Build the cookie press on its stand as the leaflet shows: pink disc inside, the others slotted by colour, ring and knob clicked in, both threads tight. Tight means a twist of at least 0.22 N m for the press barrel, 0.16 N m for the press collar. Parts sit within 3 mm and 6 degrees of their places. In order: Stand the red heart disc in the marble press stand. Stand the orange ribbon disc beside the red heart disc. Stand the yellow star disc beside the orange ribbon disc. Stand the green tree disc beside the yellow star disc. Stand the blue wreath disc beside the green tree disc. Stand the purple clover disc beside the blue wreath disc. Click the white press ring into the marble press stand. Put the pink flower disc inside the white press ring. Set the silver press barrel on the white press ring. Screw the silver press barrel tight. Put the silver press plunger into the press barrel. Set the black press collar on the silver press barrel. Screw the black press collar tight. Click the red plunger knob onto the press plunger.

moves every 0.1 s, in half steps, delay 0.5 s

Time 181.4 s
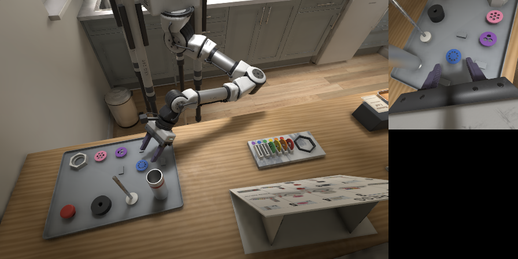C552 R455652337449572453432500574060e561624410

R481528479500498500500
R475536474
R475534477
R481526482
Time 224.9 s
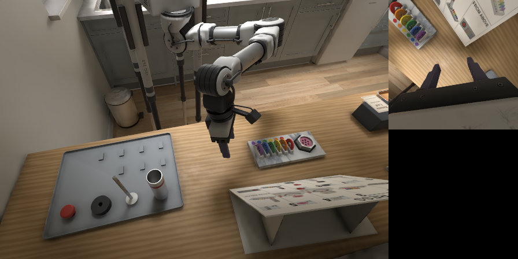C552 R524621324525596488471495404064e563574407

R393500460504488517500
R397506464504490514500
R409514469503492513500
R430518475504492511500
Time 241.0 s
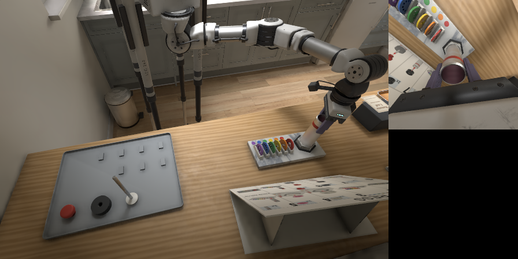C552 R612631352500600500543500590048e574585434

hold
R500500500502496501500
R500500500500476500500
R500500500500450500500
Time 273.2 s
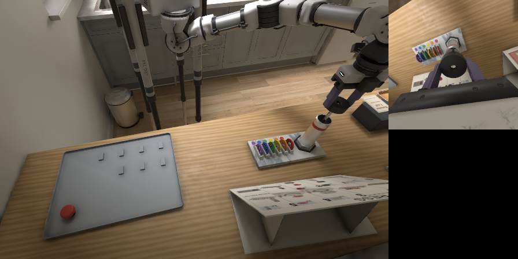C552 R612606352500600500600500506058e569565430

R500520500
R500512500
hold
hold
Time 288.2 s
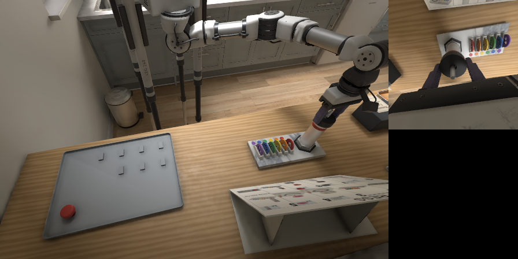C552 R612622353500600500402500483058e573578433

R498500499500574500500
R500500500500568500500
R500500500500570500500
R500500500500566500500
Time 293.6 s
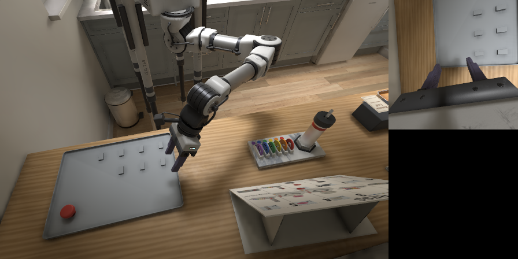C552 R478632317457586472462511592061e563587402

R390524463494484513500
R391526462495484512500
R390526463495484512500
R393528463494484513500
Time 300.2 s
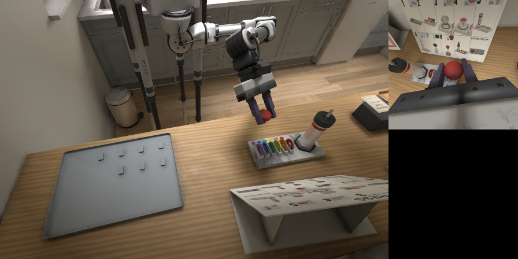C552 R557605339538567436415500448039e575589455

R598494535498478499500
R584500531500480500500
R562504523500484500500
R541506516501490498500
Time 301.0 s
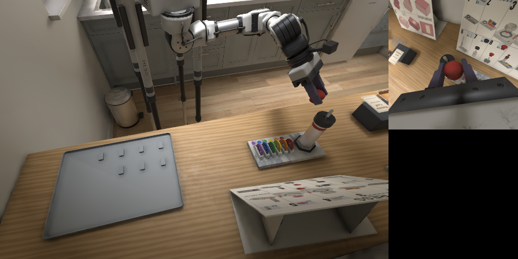C552 R600600355557567452437499423039e572588469

R513502490
R528504479
R540510471
R541516469
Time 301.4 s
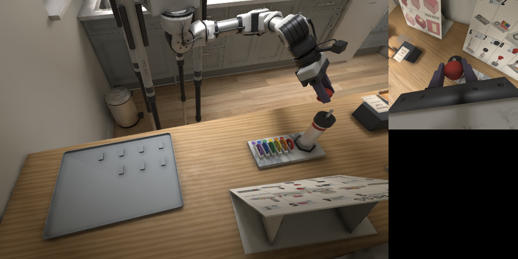C552 R606600357560567456440500420039e572588470

R529524477
R516528487
R507524495
R501516498
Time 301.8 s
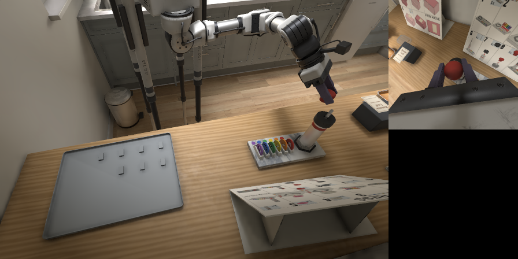C552 R608601355560567456440500420039e572588468

hold
R499504502
hold
hold
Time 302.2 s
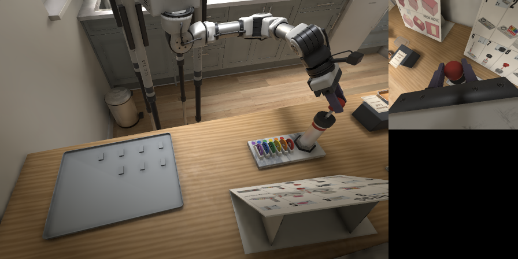C552 R615605350560567456440500420039e573590463

R500506500
R500512500
R500516500
R500516500
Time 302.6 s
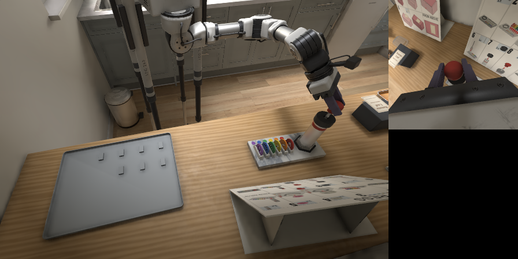C552 R615608350560567456440500420039e573592464

R500520500502500501500
R501526498
R501532498
R501536498503500505500
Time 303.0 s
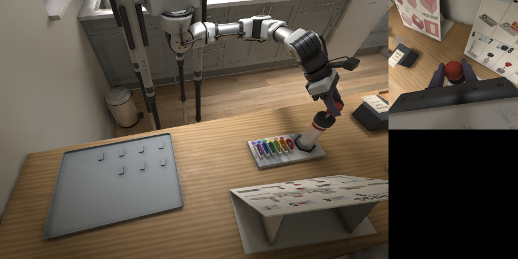C552 R615609350560567456440500420039e573592464

hold
hold
R503528497
R503520497505500504500
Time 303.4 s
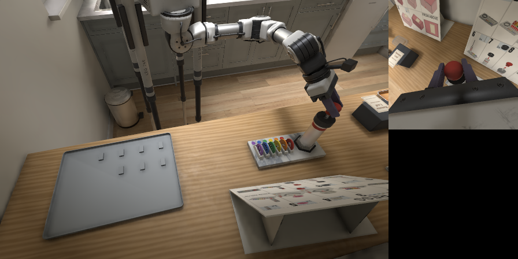C552 R615610350560566455440500420039e573593464

R503510497503500503500
R501502498
R501496498
R500492500
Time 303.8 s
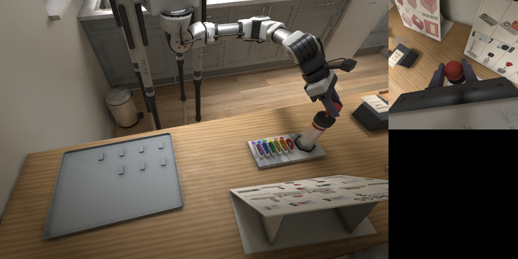C552 R615610350560566455440500420039e573594464

R500496500500500500500
R500504500
hold
hold
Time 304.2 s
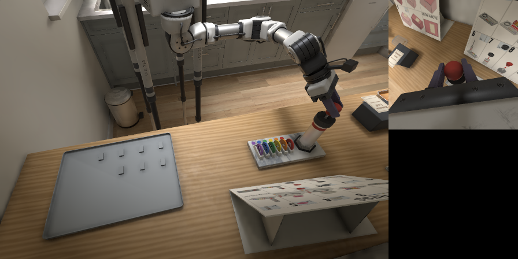C552 R615610350560567455440500420039e573593464

hold
R500502500500500500521
hold
hold
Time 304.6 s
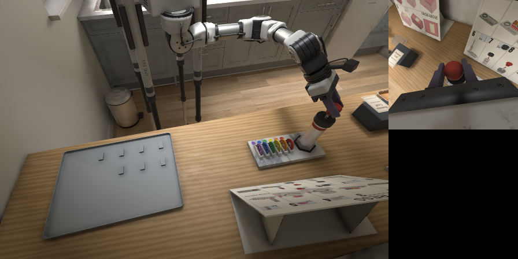C552 R615610350560567456440500420039e573593464

R500500500
hold
hold
R493494505
R484482513
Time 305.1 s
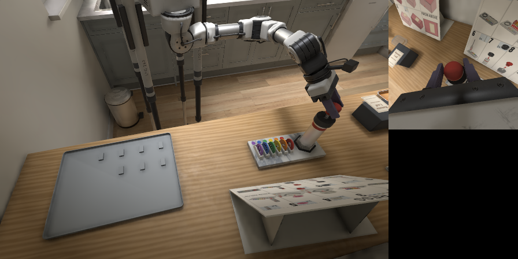C552 R615610350560567456440500420053e573593464

R472464524498504499500
R459450534498514499500
R463470542497522497505
R477520546496530499500
R492568540494536498509
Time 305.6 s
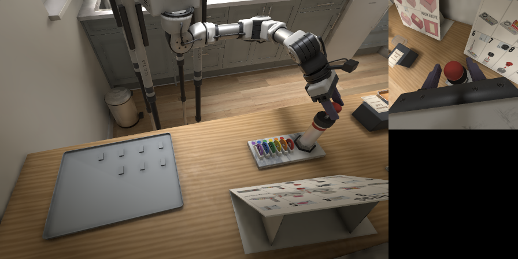C552 R615610350560567456440500420060e573593464

R501590530494538498500
R505596519494538498503
R506598515494536498500e464572543
R508598509495536496500
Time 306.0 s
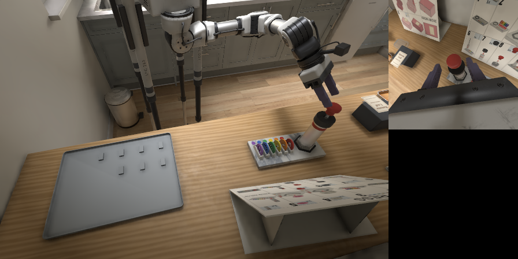C552 R608602357557565450434500425060e571591472

R509598505495536496500
R508592496495536496500
R507578488497532497500
R507560482497524497500
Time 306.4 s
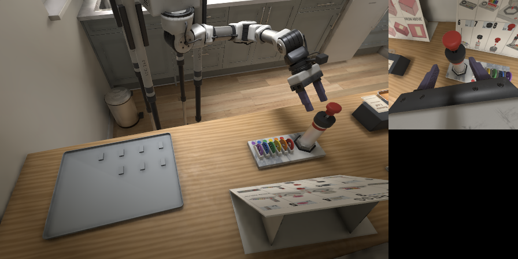C552 R607618363543562434417499445072e564608487

R506540484498516499500
R502524488498510499500
hold
hold
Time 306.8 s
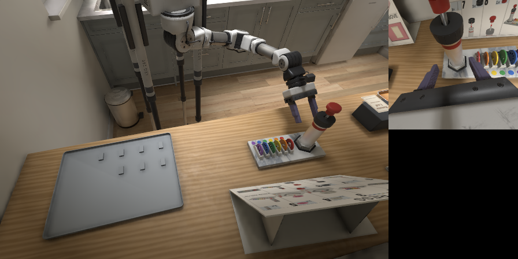C552 R609638364526559423405499468072e559620491

R500500500
hold
hold
R502510488
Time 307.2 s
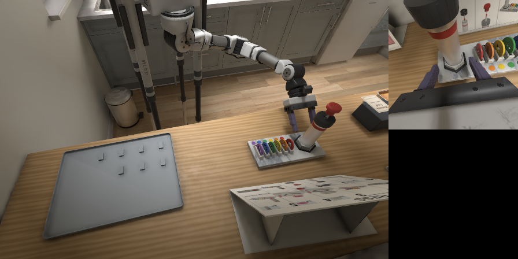C552 R610647361516557420402500480072e558625488

R505520475
R508528462
R510530459
R507524464
R505516475500500500500
R503508490
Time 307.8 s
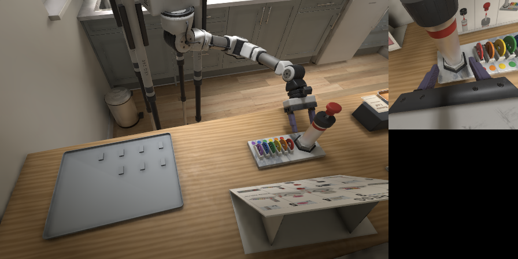C552 R610648360516557419402500481072e559626487

hold
hold
hold
hold
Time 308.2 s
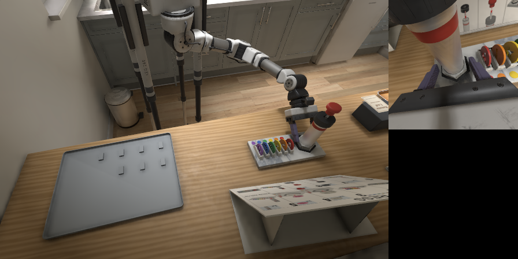C552 R611654352516557419402500481072e561628480

R500500500500500503460
R500500500499500502460
R500500500500500500460
hold
R500500500501500498460
R501500498500498500490
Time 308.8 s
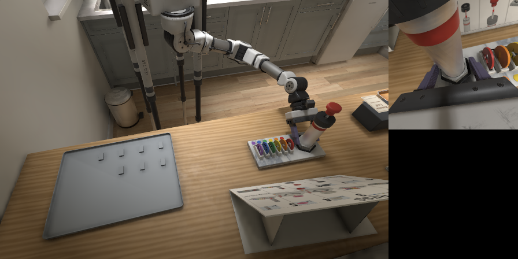C552 R612655351516557420402500481072e562628479

R501500498500498500490
R500500500500498500490
hold
hold
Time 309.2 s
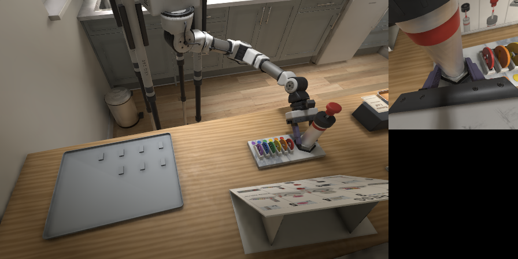C552 R612655351515557419402500481057e562628479

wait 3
R501496498
R501494498
R500492500
R500490500
hold
hold
R500494500
R500498500498498499517
R500500500
hold
hold
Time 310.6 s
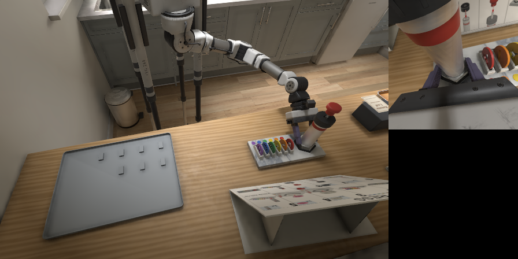C552 R612655351515558420402500481057e562628479

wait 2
R500498503
R497488516
R493474533
R491452552
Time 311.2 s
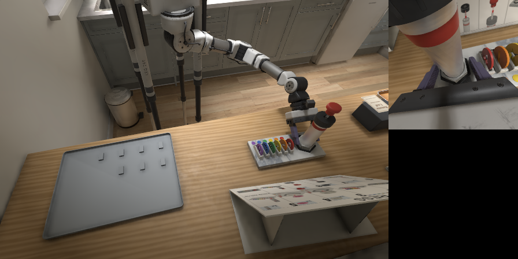C552 R612655351515557419402500481074e562628479

R489432564
R489414561
R489402554
R490396546
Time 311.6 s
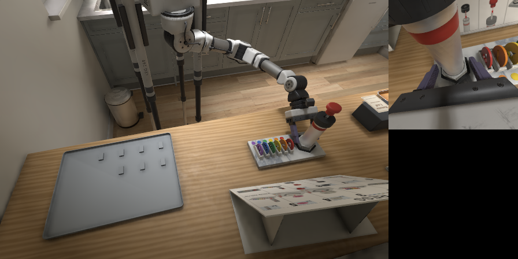C552 R611653353516557419402500481074e561628480

R491398545
R492408540
R492420535
R495442525
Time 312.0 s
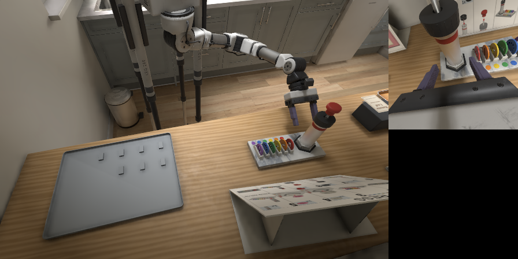C552 R609638365516557419402500480074e558623490

R497462516
R499482507
R499492502
R500498500
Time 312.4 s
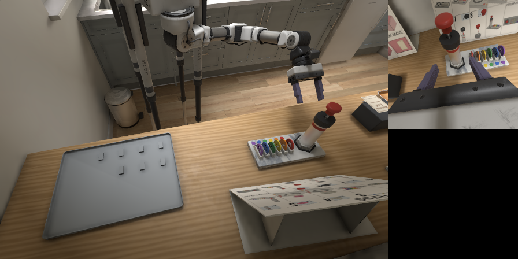C552 R607618374516557419402500480074e557613497

hold
hold
hold
hold
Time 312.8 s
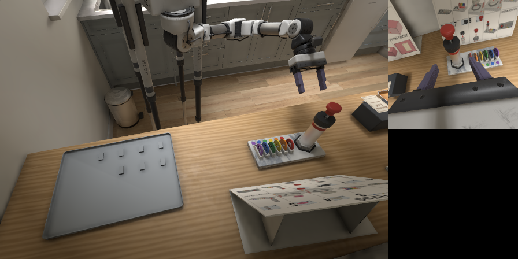C552 R607611377516557419402500481074e556608500

hold
hold
hold
hold
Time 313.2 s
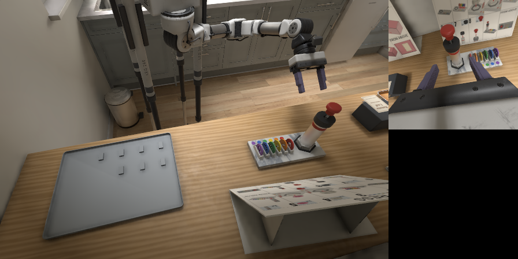C552 R607611377516557419402500481074e557608500

hold
hold
hold
hold
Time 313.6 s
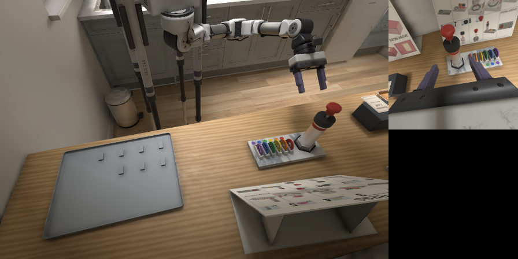C552 R607611377516557419402500481074e557608500

done
